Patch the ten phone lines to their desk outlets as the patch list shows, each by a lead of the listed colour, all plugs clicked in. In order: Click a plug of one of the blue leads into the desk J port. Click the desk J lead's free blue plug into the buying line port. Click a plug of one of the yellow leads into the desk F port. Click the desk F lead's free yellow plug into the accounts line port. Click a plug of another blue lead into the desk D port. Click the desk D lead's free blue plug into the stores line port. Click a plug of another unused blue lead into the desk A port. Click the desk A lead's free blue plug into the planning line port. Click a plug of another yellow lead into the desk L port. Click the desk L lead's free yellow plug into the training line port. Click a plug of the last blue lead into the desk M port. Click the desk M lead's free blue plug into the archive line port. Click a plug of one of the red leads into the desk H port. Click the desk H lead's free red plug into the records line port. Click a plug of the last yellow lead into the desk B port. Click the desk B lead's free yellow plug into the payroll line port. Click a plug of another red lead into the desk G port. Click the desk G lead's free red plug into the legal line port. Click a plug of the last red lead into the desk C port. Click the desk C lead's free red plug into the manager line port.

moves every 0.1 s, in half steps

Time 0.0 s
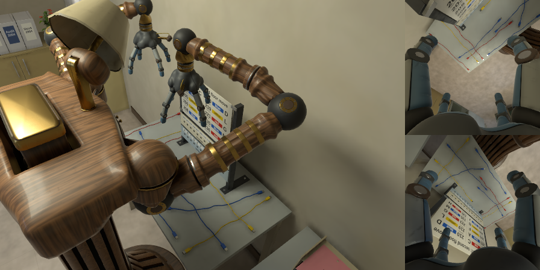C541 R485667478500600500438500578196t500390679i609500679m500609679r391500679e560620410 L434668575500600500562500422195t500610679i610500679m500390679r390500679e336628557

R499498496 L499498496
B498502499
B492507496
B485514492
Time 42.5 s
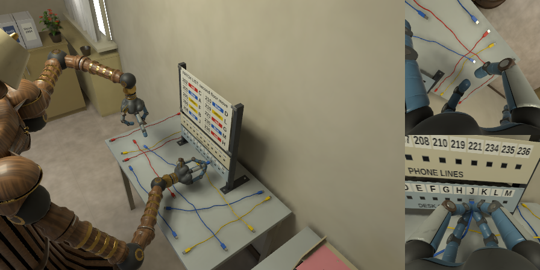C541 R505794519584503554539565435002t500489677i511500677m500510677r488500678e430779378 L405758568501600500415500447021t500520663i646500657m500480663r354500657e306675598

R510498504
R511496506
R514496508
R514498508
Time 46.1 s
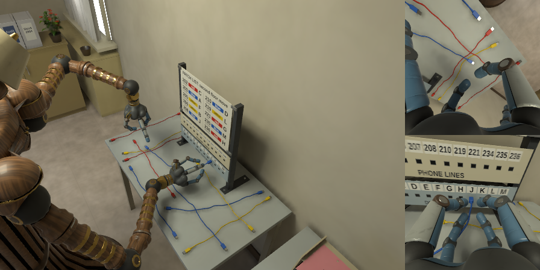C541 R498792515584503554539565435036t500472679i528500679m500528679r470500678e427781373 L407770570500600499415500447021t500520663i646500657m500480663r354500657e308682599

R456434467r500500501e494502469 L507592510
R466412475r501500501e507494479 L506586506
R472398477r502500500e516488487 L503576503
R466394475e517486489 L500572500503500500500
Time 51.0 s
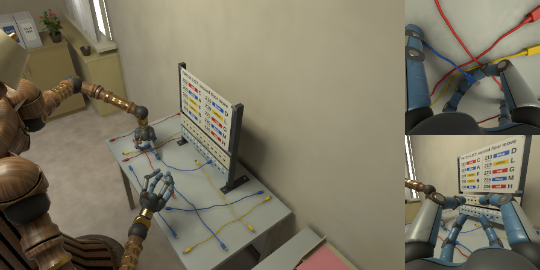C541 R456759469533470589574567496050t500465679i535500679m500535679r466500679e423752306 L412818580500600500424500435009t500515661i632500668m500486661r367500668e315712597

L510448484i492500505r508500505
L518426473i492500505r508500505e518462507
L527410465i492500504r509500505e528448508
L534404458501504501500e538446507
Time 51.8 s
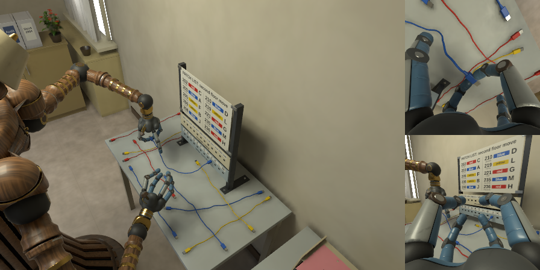C541 R456759469533469589574567496050t500465679i535500679m500535679r466500679e423752306 L425786564500600503418502443009t500515662i618500676m500486661r382500676e333692598

L575444405513544504500e626460473
L576446404514546503500e626462465
L576448404514548503500e624464455
L576448404514548503500e622464446
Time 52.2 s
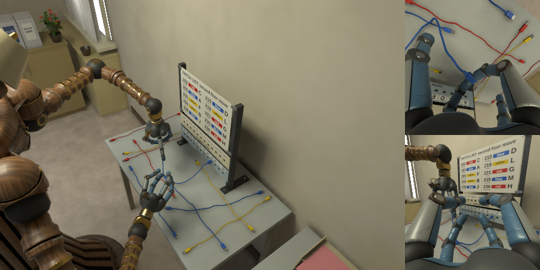C541 R456759469533469589574567496050t500465679i535500679m500535679r466500679e423752306 L444772541501599515402504478009t500515662i616500677m500486661r384500677e360683590

L575448402514546503500e613462441
L572448405514546503500e610466432
L571450407513544501500e599468429
L566454417511540500500e585472432
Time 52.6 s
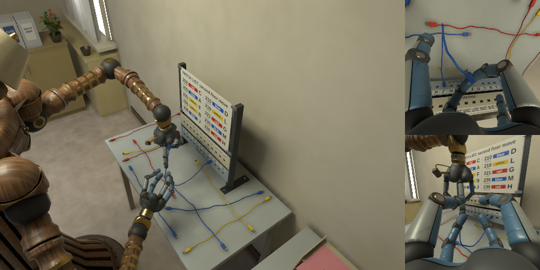C541 R456759469533469589574567496050t500465679i535500679m500535679r466500679e423752306 L458762522505597524401502510009t500515662i616500677m500486661r384500677e383674575

L554462429511536500500e568476438
L538470451508526500500
L521482470503514500500
L508490489501506499500
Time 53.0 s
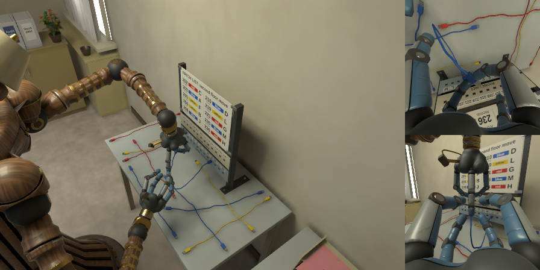C541 R456759468533469589574567496050t500465679i535500679m500535679r466500679e423752306 L470754508510595529406500534009t500515662i616500677m500486661r384500677e394670564

L500498500
hold
hold
hold
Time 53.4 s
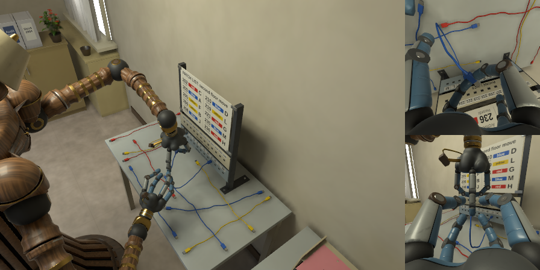C541 R456759469533469589574567496050t500465679i535500679m500535679r466500679e423752306 L470754507511595529406500535009t500515662i616500677m501486661r384500677e394670564

hold
L494498503
L494500506
hold
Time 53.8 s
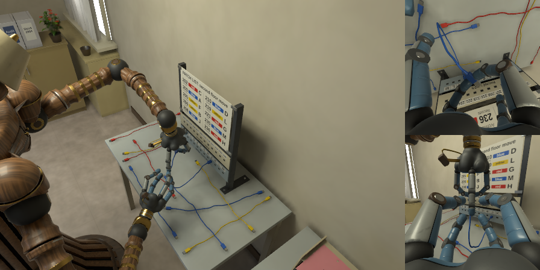C541 R456759469533469589574567496050t500465679i535500679m500535679r466500679e423752306 L470754508511595529406500534009t500515662i616500677m501486661r384500677e394670564

hold
L497498500
hold
hold
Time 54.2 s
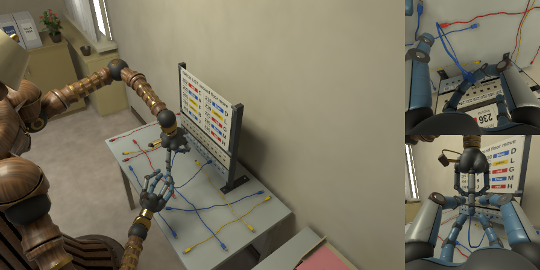C541 R456759469533469589574567496050t500465679i535500679m500535679r466500679e423752306 L470754508511595529406500534009t500515662i616500677m501486661r384500677e394670564

hold
hold
hold
hold
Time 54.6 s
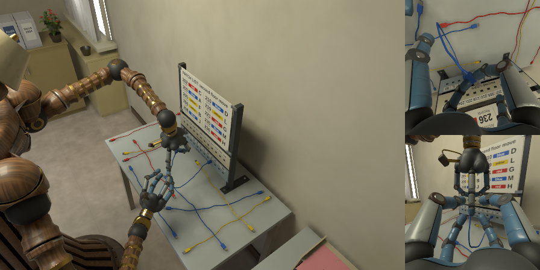C541 R456759469533469589574567496050t500465679i535500679m500535679r466500679e423752306 L470754508511595529406500534009t500514662i616500677m501486661r384500677e394670564

hold
hold
hold
hold
hold
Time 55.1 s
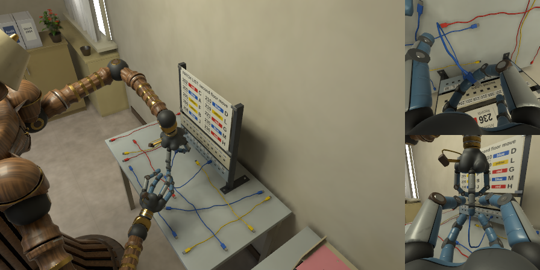C541 R456759469533469589574567496050t500465679i535500679m500535679r466500679e423752306 L470754508511595529406500534008t500514661i616500677m501486661r384500677e394670564

hold
hold
hold
hold
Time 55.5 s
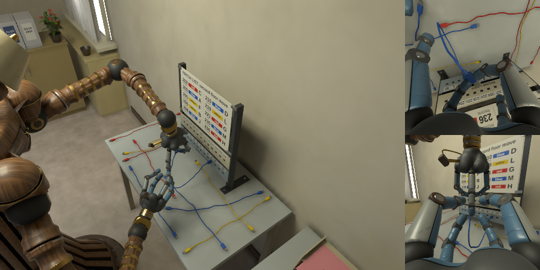C541 R456759469533469589574567496050t500465679i535500679m500535679r466500679e423752306 L470754508511595529406500534009t500514661i616500677m501486661r384500677e394670564

hold
hold
hold
hold
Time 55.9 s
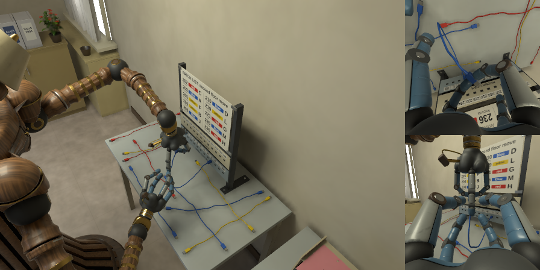C541 R456759469533469589574567496050t500465679i535500679m500535679r466500679e423752306 L470754508511595529406500534009t500514661i616500677m501486661r384500677e394670564

hold
R500494514t500506500i494500500m500495500r505500500 L494502492
R506490531 L492504480
R511486551t500506500i494500500m500494500r505500500 L486508472
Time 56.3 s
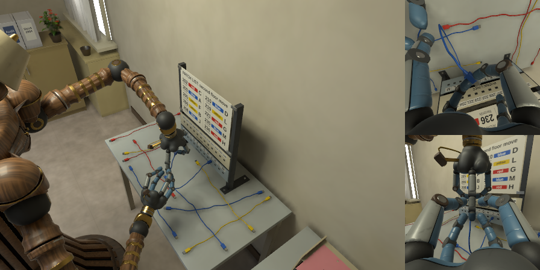C541 R458758473533469589574567496041t500470679i530500679m500531679r470500679e423754308 L469755505511595529406500534009t500514662i616500677m501486661r384500677e395671564

R516486564t500505500i495500500m500494500r505500500 L484510467
R516496564t500503499i495500498m500496498r504500499 L486510472
R516508558500500500500t500508496i488500494m500489495r511500495 L489506477
R511510548t500501500i499500500m500499500r501500500 L493502487e507500493
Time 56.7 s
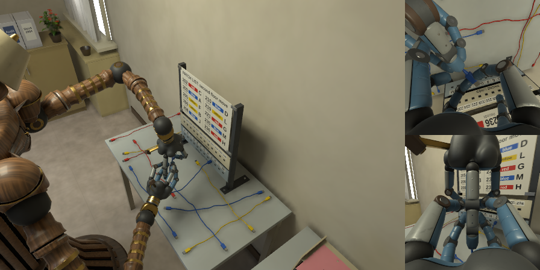C541 R461758485532469589574567496029t500476678i523500677m500524677r476500677e426762320 L467757499511595529406500534008t500514661i616500677m501486661r384500677e398672561

R508506537
R506500525t500497502
R504496518t500501501i499500501m500499501r501500501
R500496511t500505500i495500500m500496500r504500500
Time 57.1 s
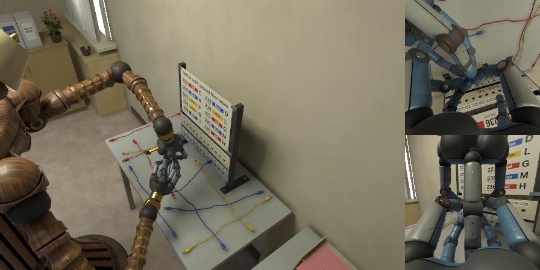C541 R464758492532469589574567496029t500476679i524500679m500524679r475500679e428765326 L467757499511595529406500534008t500514661i616500677m501487661r384500677e398672561

Rm500495500r505500500
Rt500506500i494500500m500495500r505500500 Lm498512492
Rt500505500i495500500m500495500r505500500
Rt500505500i495500500m500495500r505500500
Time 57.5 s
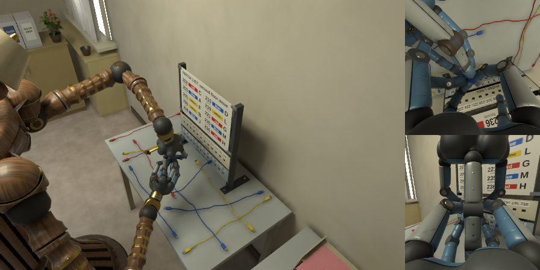C541 R464758492533469589574567496016t500483679i517500679m500518679r481500679e427766327 L467757499511595529406500534008t500514661i616500677m499487661r384500677e398672561

Rt500505500i494500500m500495500r505500500
Rt500501500i494500500m500495500r505500500 Lt500492495m501512491
Ri499500500m500494500r506500500
Rt500504498i494500497m500495498r504500498
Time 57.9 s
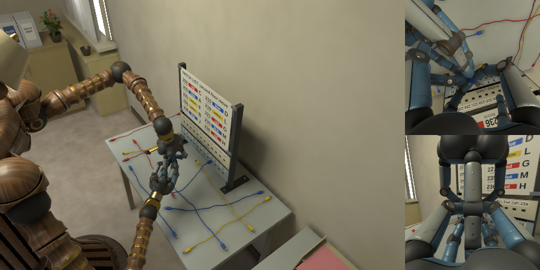C541 R464758492533469589574567496011t500485679i515500680m500515680r485500680e427766326 L467757499511595529406500534008t500514662i616500677m498487661r384500677e398672561

Rt500508496i490500494m500491494r508500494
Rt500507497r507500495
Ri492500496r507500496 L497500500497500500500
Rt500505498i491500496m500491495r507500496 L497500500487500504500m502514490
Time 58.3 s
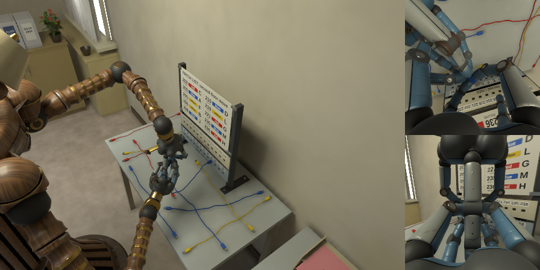C541 R464758492533469589574567496006t500489678i511500678m500514679r488500678e427766326 L467757499510596527406500534009t500515662i616500677m498486662r384500677e397672561

Rt500506497i490500495m500489494r509500495 L497498500475500508500
Rt500507497i489500494m500488494r510500495 L499498501462500513500
Rt500507496i488500493m500487493r511500494 L499498501458500514500t500493495m502511492
Rt500507496i487500492m500487492r512501493 L499498501462500513500t500498498m501504497e475550528
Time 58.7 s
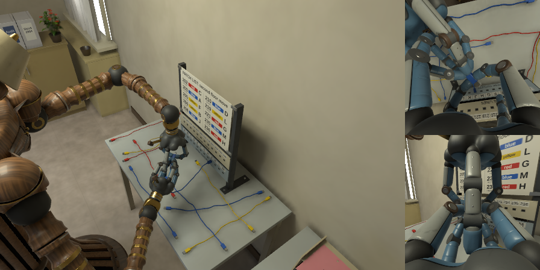C541 R464758492533469589574567496002t500491677i511500678m501513678r488499678e427766326 L466758499500600500406500534009t500515662i616500677m498486662r384500677e391681569

Rt500508495i486500491m499486491r513501492 L499498499469500508500t500501500m500500499
Ri485500491m499485491r514501492 L497498497482500504500t500501500m500499500
Rt500509495i483500490m500483490r516501491 L496496499493500501500t500501500m500498500
Rt500510494i482500489m500482489r517501490 L499484501499500501500t500502499m501498499
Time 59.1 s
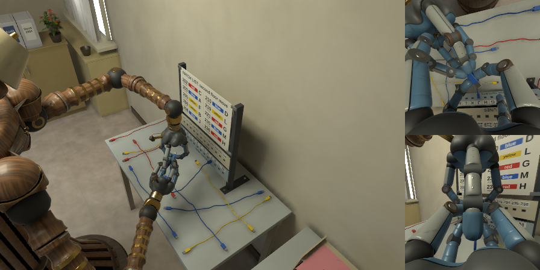C541 R464758492533469589574567496002t500491677i510500678m500513678r488499678e428765327 L466757498496599488406500535014t500517663i616500677m498484663r384500677e388686572

Rt500508495i485500491m500485491r514501492 L500470503t500504499m501496499
L499444507e499466499
Re507500501 L492424514501504499500t500501500i512500493m500498501r488500494e492456503
L466434534504516496500i517500491m501499501r483500491e465464524
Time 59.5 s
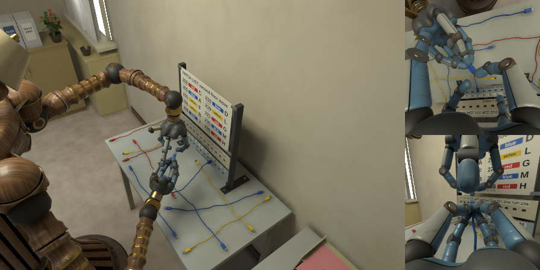C541 R464758492533469589574567496002t500491677i510500678m500513678r488499678e428766327 L465744500497599489407501537020t500520662i622500674m499480662r378500674e387680573

R499498501 L438458559507530490500i520500488r483500490e435474545
R500498514497506503500 L417484578513540484500i516500489r484500489e409488559
R504492527496514504500 L411498581517542483500i512500491r487500490e402496558
R506492534493516504500t500509495i484500490m500484490r515501491e445562547 L426504565516532487500i508500493r491500492e418496542
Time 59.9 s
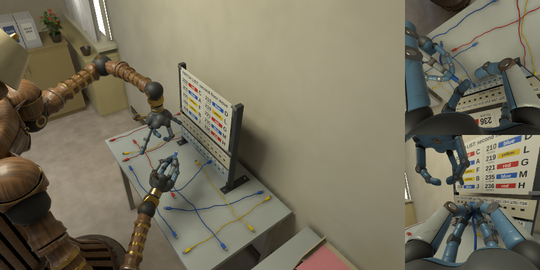C541 R465757496539472588572569490002t500491677i510500678m501513678r488499678e422772330 L449741517507600499422506563020t500520662i642500661m500480662r358500661e368676585

R508492537493518504500t500510494i482500489m499482489r517501490e480538551 L449504545511522492500t500500501i505500496r495500495
R510492538493518507500t500512493i480500487m499480487r519501488e513516552 L462504535511518494500
R511492537493518507500t500512492i479500486m499479486r520501487e527504552 L465504533511518494500r498500499
R510492538492520506500e534500559 L460502534511518494500
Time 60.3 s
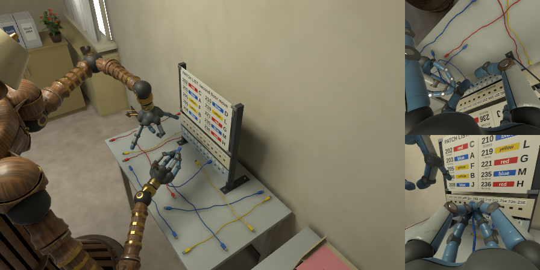C541 R469756504551478583567571477002t500491677i510500678m500513678r488499678e422777341 L441742526513599505433505574020t500520663i646500658m500480662r353500657e355675591

R510492549490524507500e534504576 L455502537510520496500
R511492557489528508500 L453502538508522497500
R513492561487528510500 L453502541508520497500
R514496559487528510500e487526612 L453502541507520499500
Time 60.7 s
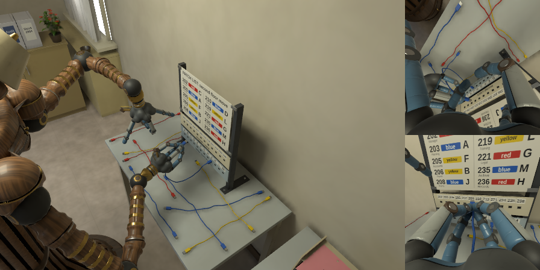C541 R473755517568489573556572459002t500491677i510500678m500513678r488499678e428779360 L431743536518598509446502584020t500520663i646500658m500480662r354500658e341675596

R513506555490524507500e458540607 L450502544506522503500
R508516551492520506500e445540598 L448502547506524506500
R510522549492520506500e462522592 L445502547504526507500
R513528549494518506500e490500583 L436502558501532510500
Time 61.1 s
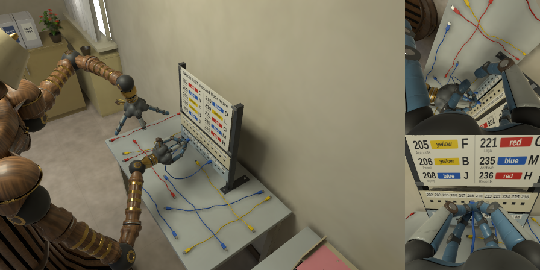C541 R476759529578498562545571446002t500491677i510500678m500513678r488499678e420786381 L419744547516598509464497593020t500520663i646500658m500480662r354500658e324676598

R516534549496514504500e508486574 L424504574497538517500
R520532542496510501500e516484555 L422504575494538520500
R523528531e516484538 L431504566493534518500
R524522518e514488523 L450502547493526516500
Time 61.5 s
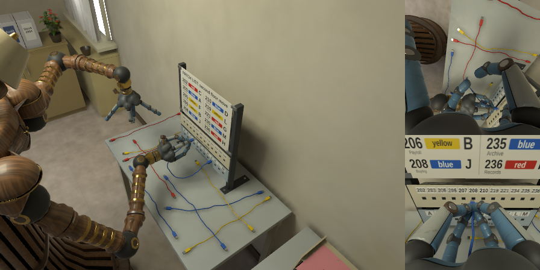C541 R481767537582500557541570442002t500491677i510500678m500513678r488499678e422783393 L403745564504600502491499600020t500520663i646500658m500480662r354500658e304678599

R523514511e513488516 L469500528494516511500
R514508506t500512493i480500487m500479487r519501488 L484500510497508508500
R504502501t500508495i485500491m500485491r514501491 L493498501
Rr514501492
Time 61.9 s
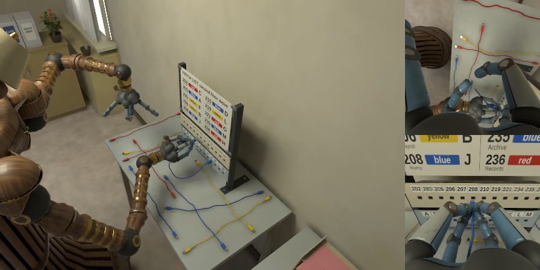C541 R484769539582500557541570442002t500491677i510500678m500513678r488499678e423782395 L400745566500600499497501600020t500520663i646500658m500480662r354500658e301678598

hold
hold
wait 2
L503498494
hold
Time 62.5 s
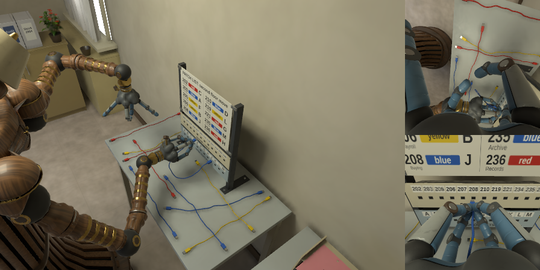C541 R484769539582500558541570442002t500491677i510500678m500513678r488499678e423782395 L400745566500600499497500600020t500520663i646500658m500480662r354500658e302678598

hold
hold
R503496500497502500500
R508496503494502500500
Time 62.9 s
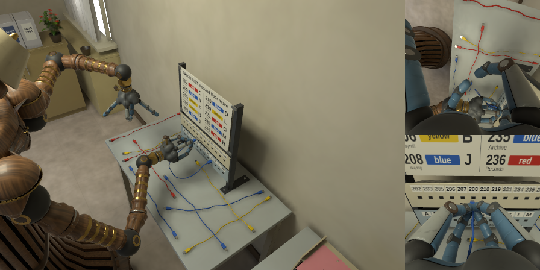C541 R484769539582501557541570441002t500491677i510500678m500513678r488499678e424781395 L401745566500600500497500600020t500520663i646500658m500480662r354500658e302678598

R514498506493504499500
R517498506493504499500 L499498496
R514496506494502500500
R510496504
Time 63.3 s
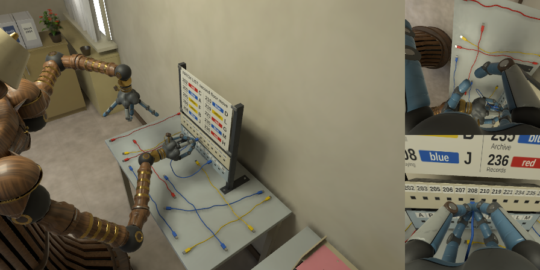C541 R488769541583503555540567437002t500491677i510500678m500513678r488499678e426779398 L401745566500600500497500600020t500520663i646500658m500480662r354500658e302678598

R508498503
R508498503499500499500
R507498504
R508498506500500500500e514488511
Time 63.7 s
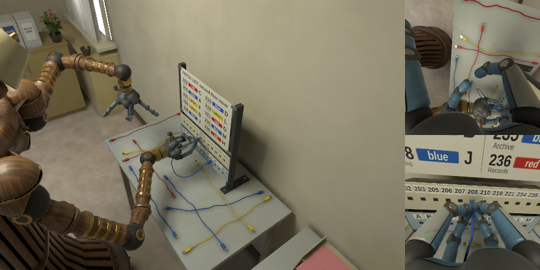C541 R490769542583503555540566436002t500491677i510500678m500513678r488499678e427778400 L400745566500600500497500600020t500520663i646500658m500480662r354500658e302678598

R513498507t500510494i483500489m500483489r516501490
R516498507t500511494i481500488m500481488r518501489
R516498507t500512492i479500486m500479486r520501487
R520498508
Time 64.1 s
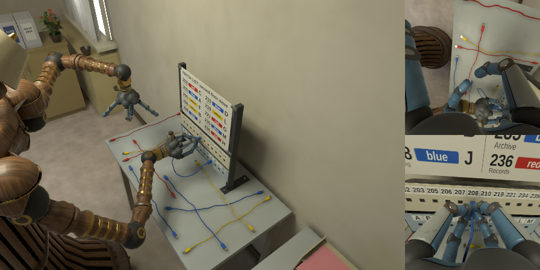C541 R491768544584503555540566436002t500491677i510500678m500513678r488499678e429777401 L400745566500600500497500600020t500520663i646500658m500480662r354500658e302678598

hold
R511498503
R507498501
R503498497
hold
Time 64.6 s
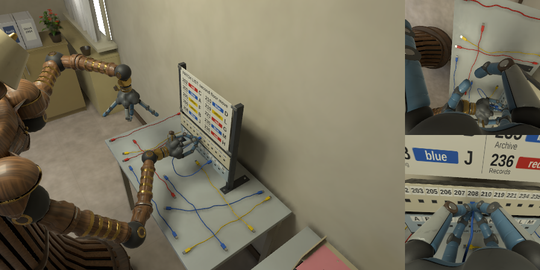C541 R492768544584503555540566436002t500491677i511500678m500513678r488499678e429777401 L400745566500600499497500600020t500520663i646500658m500480662r354500658e302678598

hold
hold
R500498497
R497498494
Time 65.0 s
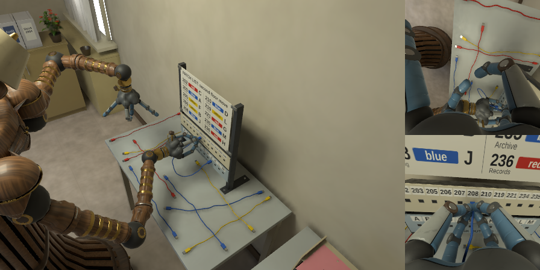C541 R492768544583503555540566436002t500491677i511500678m500513678r488499678e429777401 L401745566500600499497500600020t500520663i646500658m500480662r354500658e302678598

Rt500510494i482500489m500482489r517501490
Rt500508496i485500492m499485492r514501492
Rt500502497i492500494m499491494r508501494
Rt500493500i504500498m500502498r497501498
Rt500487501i512500500m500510500r489501500
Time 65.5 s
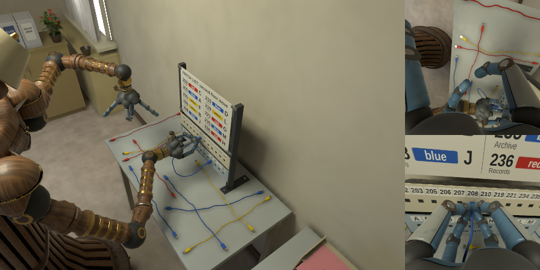C541 R492769544583503555540566436007t500487677i512499676m500513677r487499676e429777401 L401745566500600500497500600020t500520663i646500658m500480662r354500658e302678598

Rt500487503i514501502m500512502r488502502
Rm500510502
Rt500497500i504500501m500504501r496500501
hold
hold
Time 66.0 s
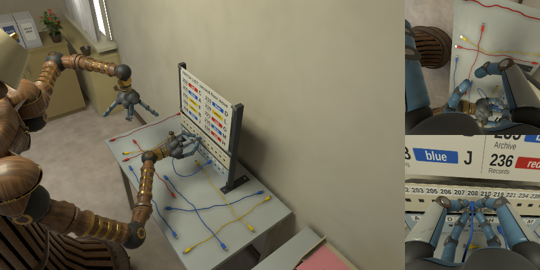C541 R491769543583503555540566436029t500476678i524500679m500524679r476500679e428777401 L400745566500600500497500600020t500520663i646500658m500480662r354500658e302678598

hold
R489496489t500497500i503500500m500503500r497500500
R475496480t500496500i504500500m500504500r496500500e493508487
R456494467i504500500e484516479
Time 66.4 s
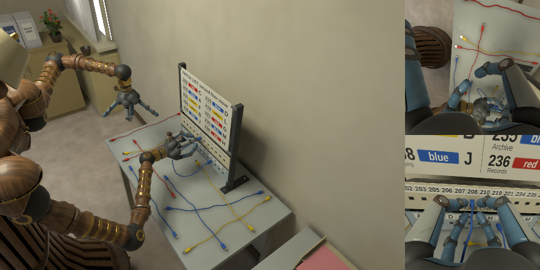C541 R488768541583503555540566436034t500473678i527500679m500527679r473500678e427778399 L400745566500600499497501600020t500520663i646500658m500480662r354500658e302678598

R445486459e475524472
R445466456e476522476
R446444458e483514483
R443430458e487510487 L503498492501502499500
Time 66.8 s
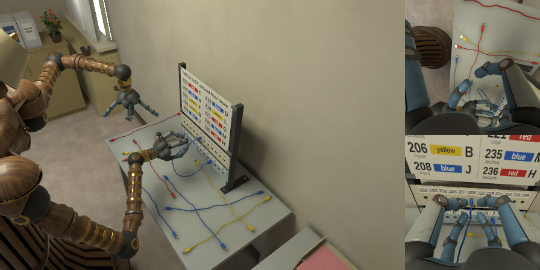C541 R475759532583503555540566436036t500472678i528500679m500528679r472500679e422783393 L400745566500600500497500600020t500520663i646500658m500480662r354500658e302678598

R438424452e487510490 L507500482
R429438435501500499500e472520475 L514500463500506500500
R425458425e456528459 L518500453500508500500
R453476448 L513500467500506500500
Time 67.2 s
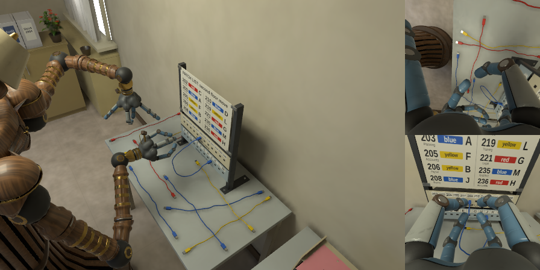C541 R460748519583503556540566437036t500472678i528500679m500528679r472500679e415788386 L404746558500600500501500600020t500520663i646500658m500480662r354500658e307678599

R484490482
R499498499501500499500
hold
hold
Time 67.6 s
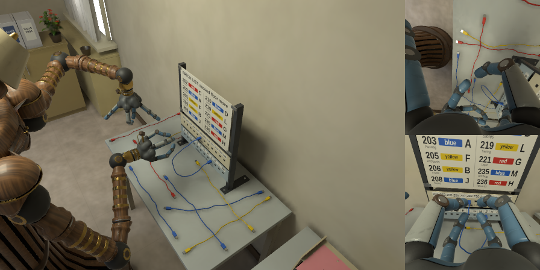C541 R460748519583502556541566437036t500472678i528500679m500528679r472500679e414789385 L404746558500600499502501600020t500520663i646500658m500480662r354500658e308678599

hold
hold
L499496496
hold
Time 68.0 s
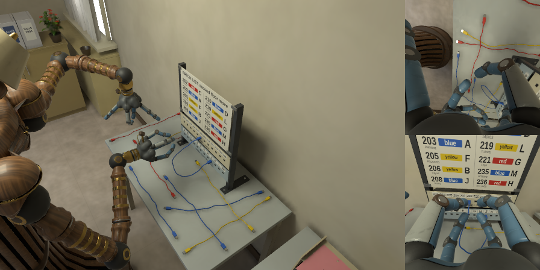C541 R460748518583502556541566437036t500472678i528500679m500528679r472500679e413789385 L404746558500600499502501600020t500520663i646500658m500480662r354500658e308678599

hold
R499498496
L499498496
hold
R500498492501500499500t500494500i506500500m500506500r494500500
R501498482506500494500t500493500m500507500r493500500
R506494466510498490500e500502458 L500498494
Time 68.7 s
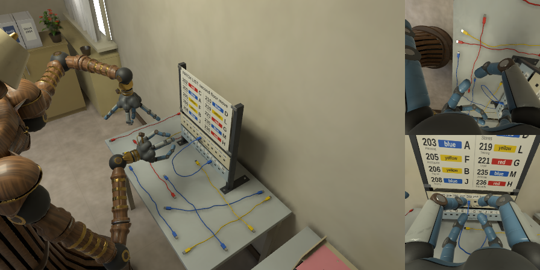C541 R460747517583500556542566438045t500467678i532500679m500532679r468500678e412789382 L404746558500600499502501600020t500520663i646500658m500480662r354500658e308678599

R510492453511496486500i503500500e530488436 L503500486500502500500
R511492446514496483500e551472426 L507502482500504500500
R514492438516496482500e548468418 L513504473501506501500
R516490431516494479500e534470409 L517504463501510501500
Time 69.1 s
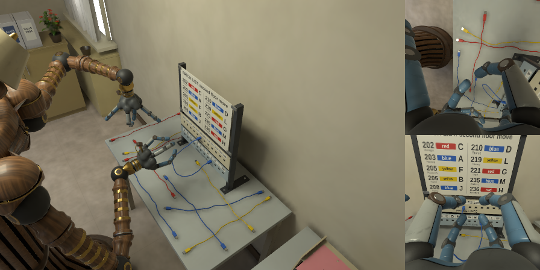C541 R461745506580484558552566447050t500465678i535500679m500535679r465500679e420785365 L405746555500600499505501600020t500520663i646500658m500480662r354500658e312678599

R518490425516494479500e524470408 L518506456501512499500
R520488415518494479500e524460402 L527510442501514499500
R523484395520492475500e525446387 L540514418500520500500
R527484380521492473500e527432377 L552518400500526500500e612508490
